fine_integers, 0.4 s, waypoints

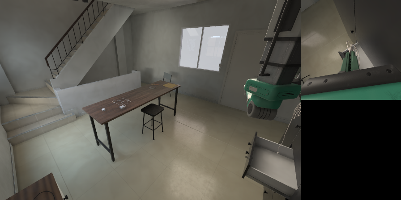R 609 149 1390, 49 15 -86, 29 -96 0, 3. Base. Camera -811 -559 1864, 15 89 -43, 98 -18 -1
60873,14873,138993,-29229,-4286,-8098,334,0,0,0

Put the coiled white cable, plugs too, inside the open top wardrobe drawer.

59793,13933,123517,-29268,-4563,-7881,57,-10,10,0
